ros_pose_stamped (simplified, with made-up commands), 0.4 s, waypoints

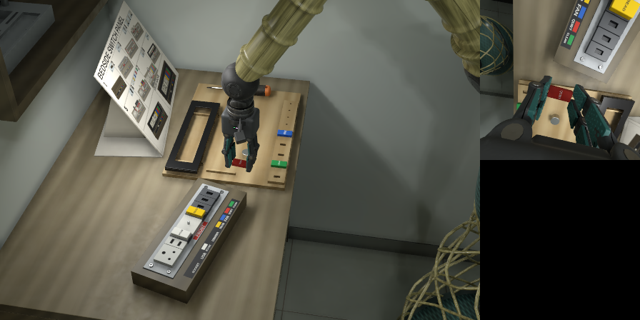R 634 -407 890, -1 0 -100, 78 -63 0, 41. Base. Camera 1052 650 1868, -28 -70 -65, -93 36 0
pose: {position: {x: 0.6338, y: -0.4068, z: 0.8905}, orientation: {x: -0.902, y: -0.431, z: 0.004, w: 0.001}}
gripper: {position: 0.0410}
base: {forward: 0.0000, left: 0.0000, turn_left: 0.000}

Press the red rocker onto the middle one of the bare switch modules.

pose: {position: {x: 0.7234, y: -0.3635, z: 0.8908}, orientation: {x: -0.919, y: -0.394, z: -0.005, w: 0.001}}
gripper: {position: 0.0314}
